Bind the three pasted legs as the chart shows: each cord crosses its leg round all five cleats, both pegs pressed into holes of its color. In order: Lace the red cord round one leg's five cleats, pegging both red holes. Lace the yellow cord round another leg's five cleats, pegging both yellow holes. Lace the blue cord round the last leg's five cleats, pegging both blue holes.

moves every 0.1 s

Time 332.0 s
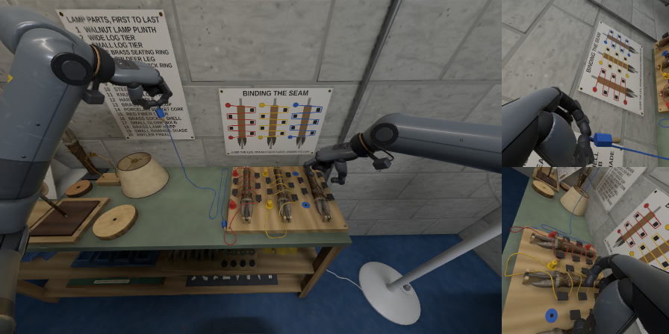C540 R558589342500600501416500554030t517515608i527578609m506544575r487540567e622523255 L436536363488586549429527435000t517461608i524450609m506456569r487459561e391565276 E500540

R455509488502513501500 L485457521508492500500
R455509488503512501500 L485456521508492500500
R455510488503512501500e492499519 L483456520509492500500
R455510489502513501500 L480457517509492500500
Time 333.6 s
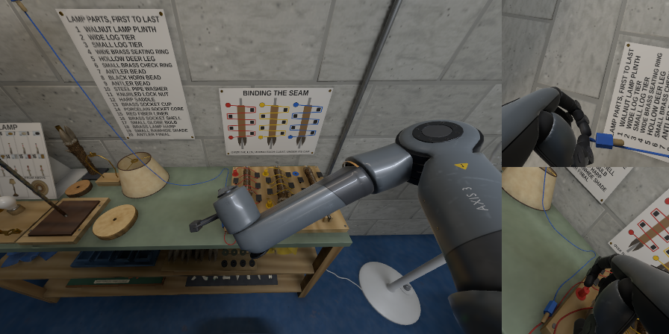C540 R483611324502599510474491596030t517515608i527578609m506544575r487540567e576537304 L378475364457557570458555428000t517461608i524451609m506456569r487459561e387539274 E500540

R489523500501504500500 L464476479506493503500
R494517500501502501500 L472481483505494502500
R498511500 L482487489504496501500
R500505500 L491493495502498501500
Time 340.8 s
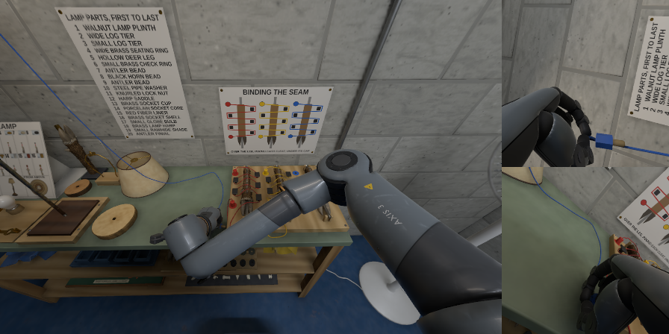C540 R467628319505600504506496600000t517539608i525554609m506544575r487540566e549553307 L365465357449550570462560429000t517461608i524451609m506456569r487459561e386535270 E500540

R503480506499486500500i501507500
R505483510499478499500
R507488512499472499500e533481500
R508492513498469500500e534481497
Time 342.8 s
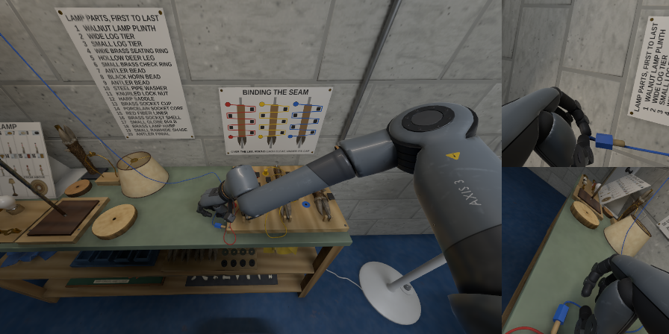C540 R470621328500600505403499524004t517532607i525560609m506544575r487540566e571529304 L365465356449550570462560429000t517461608i524451609m506456569r487459561e386535270 E500540

R497501498500485500500e472466494
R498500500500488500500e471471493
R499500501500489499500e480484496
R498502498500486499500e503514505
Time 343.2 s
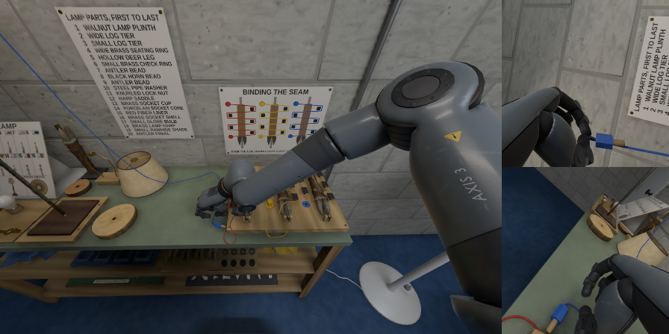C540 R469621328499600505400498506004t517532607i525560609m506544575r487540566e560517302 L365465356449550570462560429000t517461608i524451609m506456569r487459561e386535270 E500540

R497504494499480499500
R498505496499476499500
R499504498499474500500
R497505497499474500500e497536505
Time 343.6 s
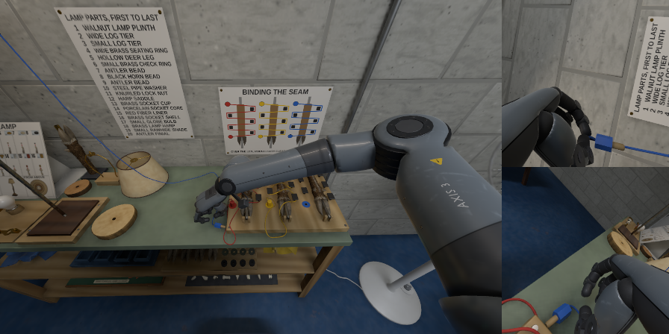C540 R467623326497600504404499472004t517532607i525560609m506544575r487540566e567538306 L365465357449550570462559429000t517461608i524451609m506456569r487459561e386535270 E500540

R496507497500477500500
R496510498500483500500
R499514499500491500500
R501514500
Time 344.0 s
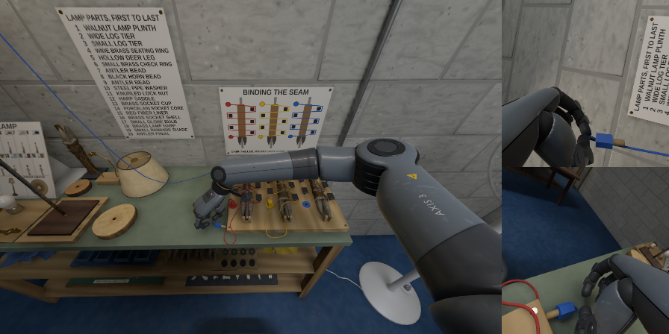C540 R466627326496600503414498448004t517532607i525560609m506544575r487540566e564548307 L365465356449550570462560429000t517461608i524451609m506456569r487459561e386535270 E500540

R501512500
R500510500
R500507500
R500504500
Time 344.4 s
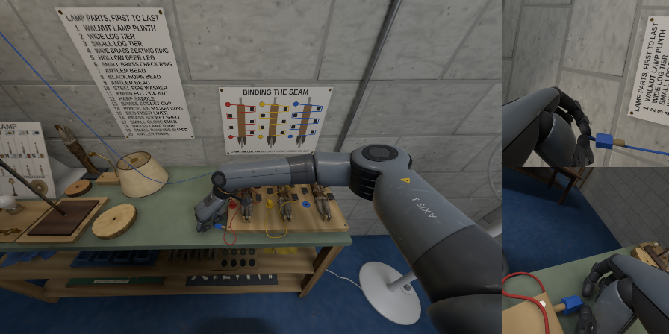C540 R466631326496600504414498448003t517532607i525560608m506544575r487540566e563550307 L365465356449550570462560429000t517461608i524451609m506456569r487459561e386535270 E500540

hold
Rt500500501
Ri500501501
hold
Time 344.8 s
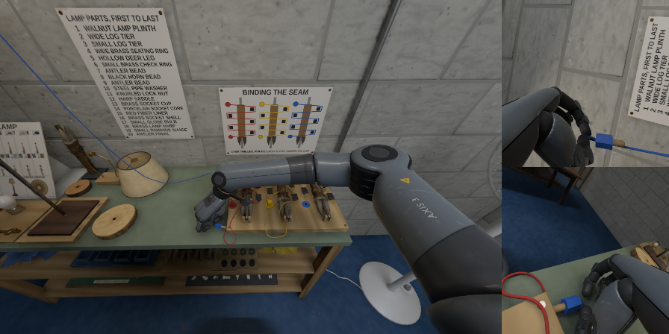C540 R466631326496600504414498448004t517532607i525560608m506544575r487540566e563550307 L365465356449550570462560429000t517461608i524451609m506456569r487459561e386535270 E500540

hold
hold
Rt500500502
Ri500501502
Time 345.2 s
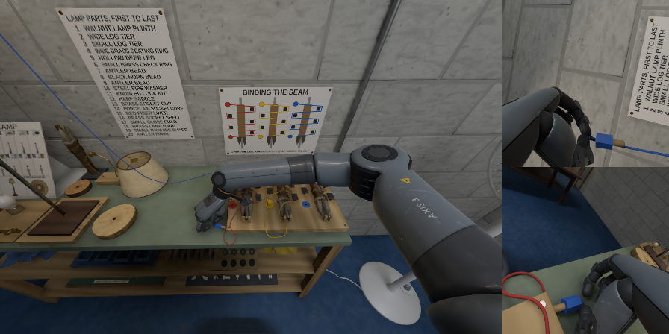C540 R466631326496600504414498448003t517532607i525560608m506544575r487540566e563550307 L365465356449550570462560429000t517461608i524451609m506456569r487459561e386535270 E500540

hold
hold
R500503500t500501501i500499501
R500502500t500504500i500495500
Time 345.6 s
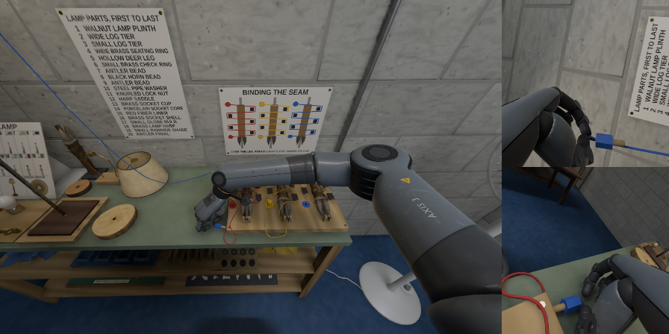C539 R466631326496600504414498448003t517532608i525560609m506544575r487540566e563550307 L365465356449550570462560429000t517461608i524451609m506456569r487459561e386535270 E500540

hold
Rt500504500i500495500
Rt500503500i500495500
Rt500503500i500495500
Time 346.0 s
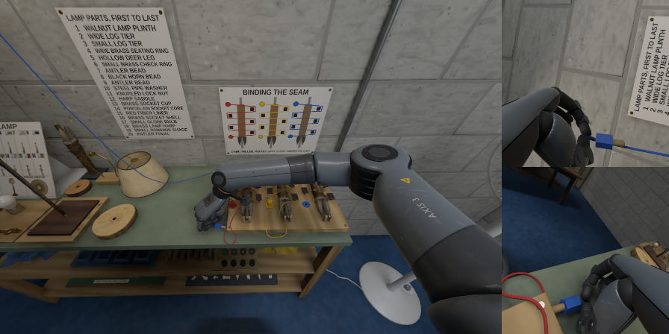C540 R466631326496600504414498448000t517537607i525554609m506544575r487540566e563550307 L365465356449550570462560429000t517461608i524451609m506456569r487459561e386535270 E500540

Rt500503500i500495500
Rt500503500i500496499
Rt500504500i500496499
Ri500496499
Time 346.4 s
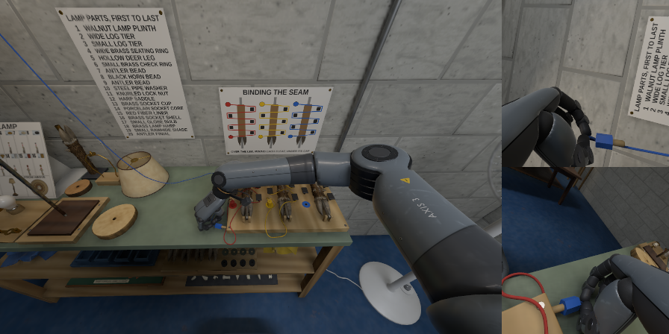C540 R466631326496600504414498448000t517538608i524551609m506544575r487540566e563550307 L365465356449550570462560429000t517461608i524451609m506456569r487459561e386535270 E500540

R501501500t500501499i500498499m500500499
R501499500t500502499i500497498m500500497r500500498
R501494500r500500497
R500487500i500497498m500500497
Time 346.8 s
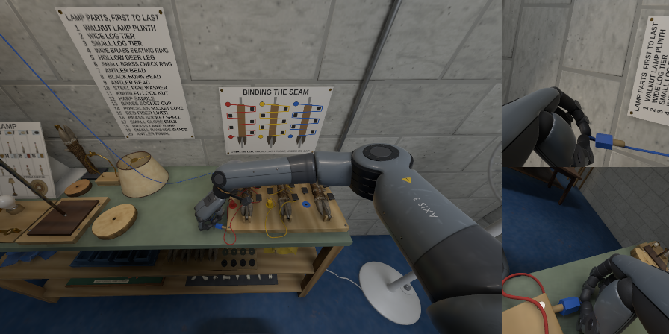C540 R467630326496600504414499448000t517538608i524551609m506544573r487540565e564549307 L365465357449550570462560429000t517461608i524451609m506456569r487459561e386535270 E500540

R500480500m500500497r500500497e501485500
R500479500r500501498e502486500
R500487500m500500498r500501498
hold
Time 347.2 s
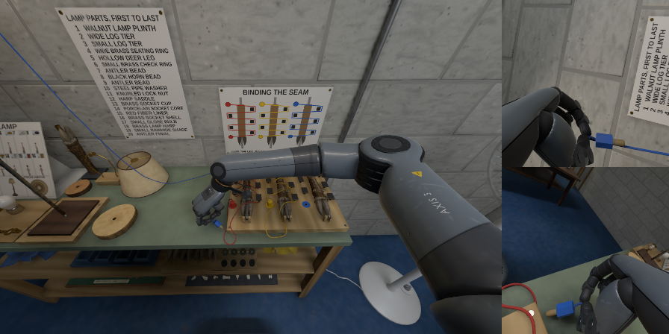C540 R466623326496600504414499448000t517538608i524551609m506544570r487541562e565545307 L365465356449550570462560429000t517461608i524451609m506456569r487459561e386535270 E500540

hold
hold
hold
hold
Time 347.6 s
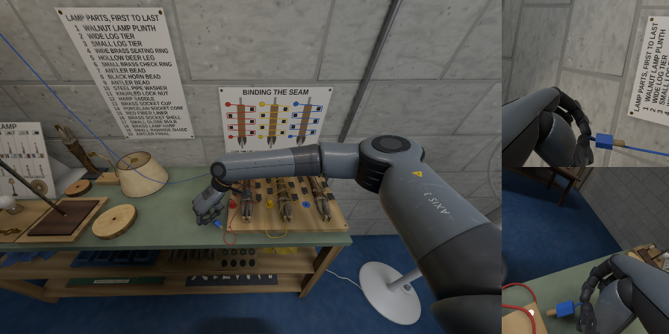C540 R467623326496600504414499448000t517538608i524551609m506544569r487541561e564545307 L365465357449550570462560429000t517461608i524451609m506456569r487459561e386535270 E500540

hold
hold
hold
hold
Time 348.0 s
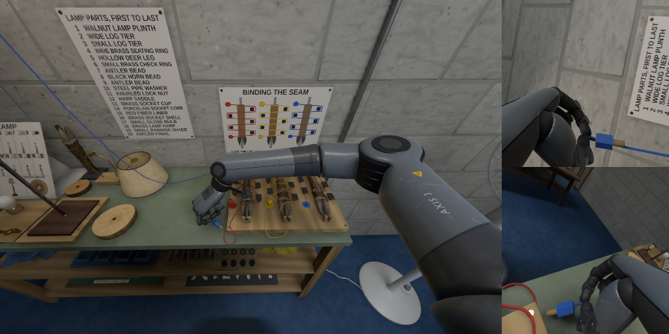C540 R467623326496600504414499448000t517538608i524551609m506544569r487541561e564545307 L365465356449550570462560429000t517461608i524451609m506456569r487459561e386535270 E500540

hold
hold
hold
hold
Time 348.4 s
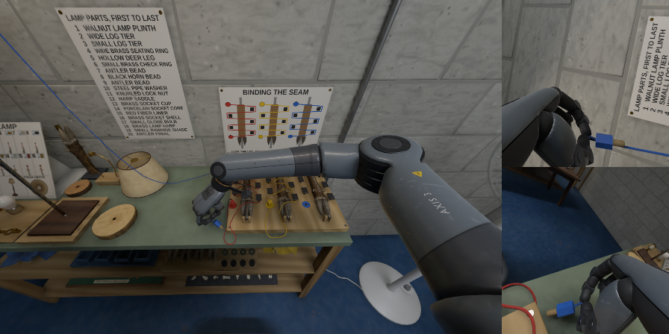C540 R467623326496600504414499448000t517538608i524551609m506544569r487541561e564545307 L365465356449550570462560429000t517461608i524451609m506456569r487459561e386535270 E500540

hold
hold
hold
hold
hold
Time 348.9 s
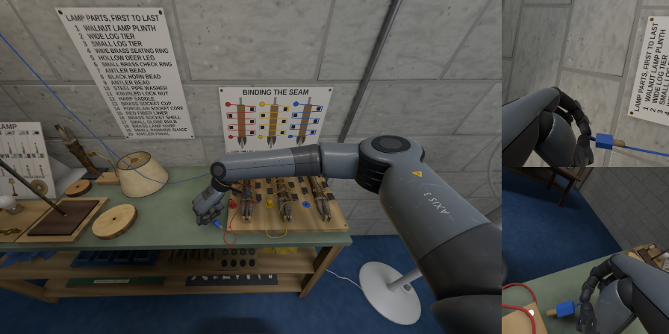C540 R467623326496600504414499448000t517538608i524551609m506544569r487541561e564545307 L365465356449550570462560429000t517461608i524451609m506456569r487459561e386535270 E500540

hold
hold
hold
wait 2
R501497500500501500500 L499499499
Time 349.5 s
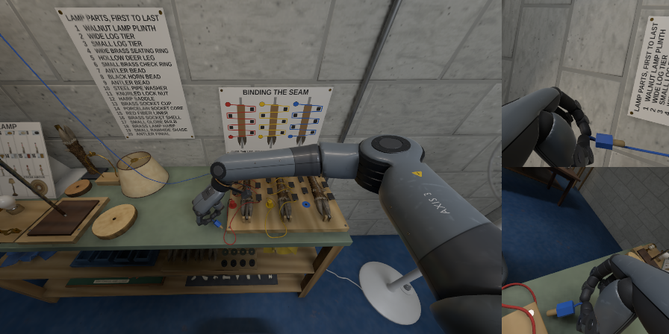C540 R467623326496600504414499448000t517538608i524551609m506544569r487541561e564545307 L365465356449550570462560429000t517461608i524451609m506456569r487459561e386535270 E500540

R508484506502507500500 L494496495501499501500
R517470512504512500500 L488491489502497501500
R521463513505514501500e526465491 L482485482503496501500
R522464513505515501500e525464488 L476481477504495502500
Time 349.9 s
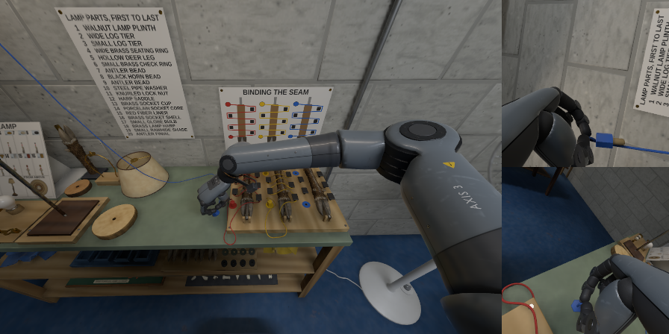C540 R472612330497600509408500461000t517538608i524551609m506544569r487541561e572535305 L360462352446548569464561429000t517461608i524451609m506456569r487459561e385533268 E500540

R524466516505516501500e526467485 L470479471505493503500
R528471519505517501500e524471484 L466477467506492503500
R533480523506517501500 L467475464507492504500
R538488526506517500500 L470476464506492504500
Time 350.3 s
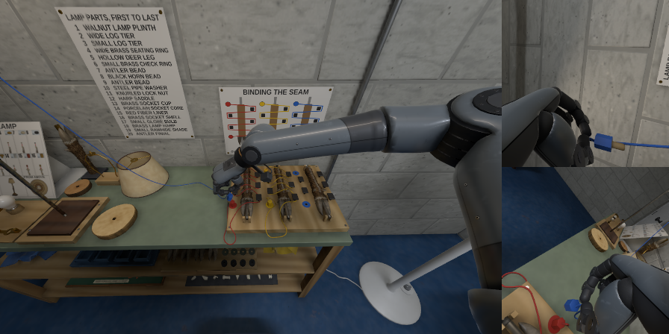C540 R485600339499598518401501486000t517538608i524551609m506544569r487541561e584522298 L346452338437539567468565431000t517461608i524451609m506456569r487459561e383530263 E500540

R541494528506517500500 L479483473504494503500
R543496530506517501500e520487483 L488491484502497501500
R543498530506517501500e518488483 L495496494
R542497529506517501500e516491485
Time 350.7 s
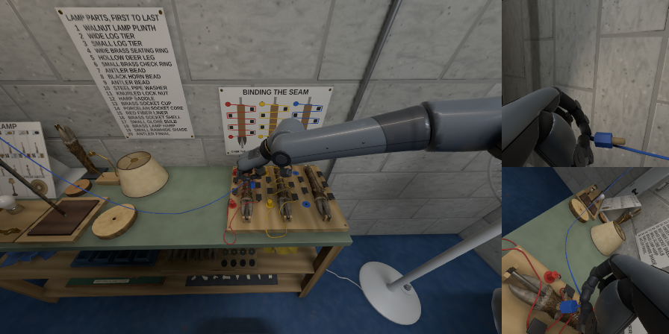C540 R501598350502597525400500508000t517538608i524551609m506544569r487541561e593517291 L339447330432535564470567432000t517461608i524451609m506456569r487459561e383527260 E500540

R542497529506517500500e516495486
R543497529506518500500e515499488 L500500500
R543497529506518501500
R543497529506517501500
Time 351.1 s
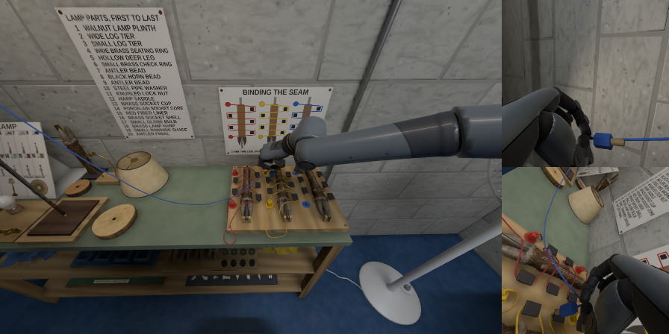C540 R521597365510594532407497537000t517538608i524551609m506544569r487541561e600516285 L339447330432535564471567432000t516461608i524451609m506456569r487459561e383527260 E500540

R543498529506517501500
R543499529506517501500
R540503527505515500500
R535509524504512500500
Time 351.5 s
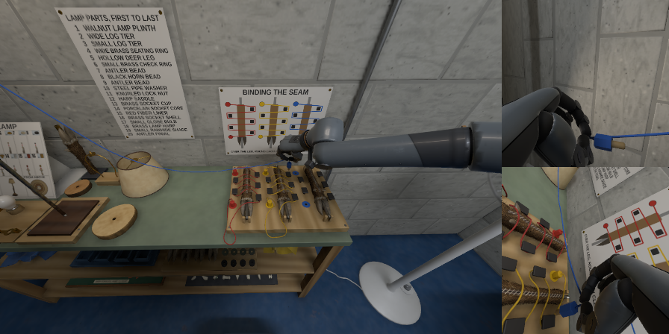C540 R540597377517592536419493558000t517538608i524551609m506544569r487541561e606523283 L339447330432535564471567432000t516461608i524451609m506456569r487459561e383528260 E500540

R527513519503507500500
R520517513502503500500
R516519511
R514519509501501500500
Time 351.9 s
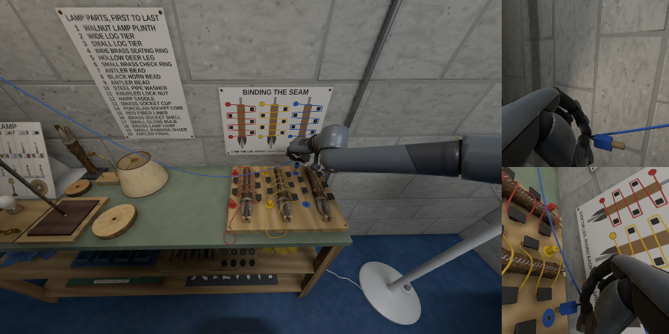C540 R549603383520591537423491563000t517538608i524551609m506544569r487541561e607529284 L339447330432535564471567432000t516461608i524451609m506456569r487459561e383527260 E500540

R511516507
R507512505
R503506503
hold
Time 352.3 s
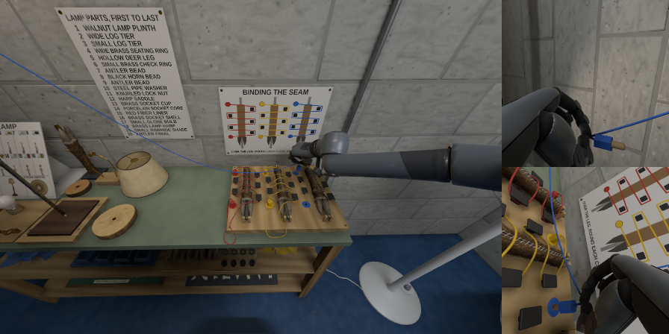C540 R553609386520591537424490564000t517538608i524551609m506544569r487541561e607532285 L339447330432535564471567432000t516461608i524451609m506456569r487459561e383527260 E500540

R500499500
hold
hold
hold
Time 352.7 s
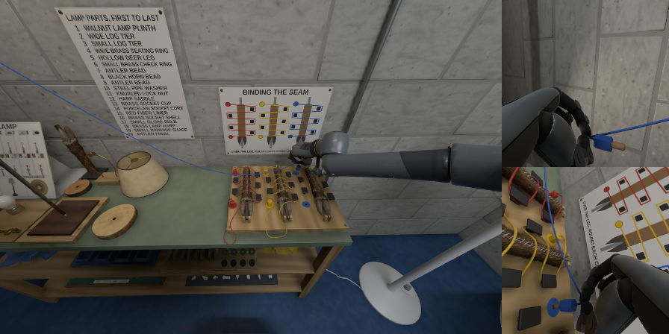C540 R553609387520591537423490564000t517538608i524551609m506544569r487541561e607532285 L339447330432535564471567432000t516461608i524451609m506456569r487459561e383528260 E500540

hold
hold
hold
hold
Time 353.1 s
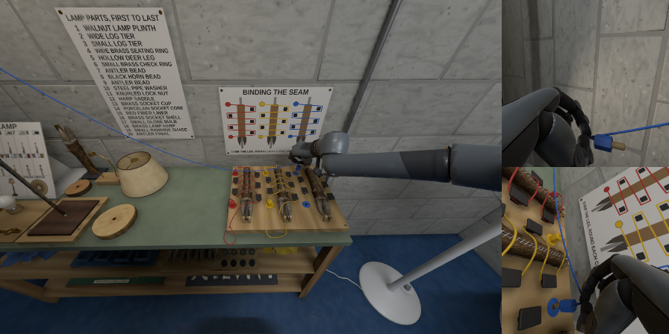C540 R553609387520591537423490564000t517538608i524551609m506544569r487541561e607532285 L339447330432535564471567432000t516461608i524451609m506456569r487459561e383528260 E500540

hold
hold
hold
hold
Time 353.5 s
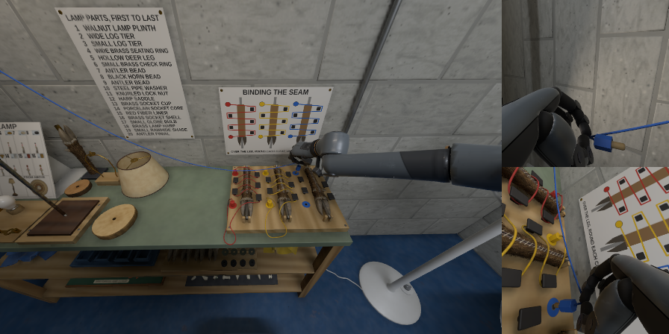C540 R553609387520591537424490564000t517538608i524551609m506544569r487541561e607532285 L339447330432535564471567432000t516461608i524451609m506456569r487459561e383528260 E500540

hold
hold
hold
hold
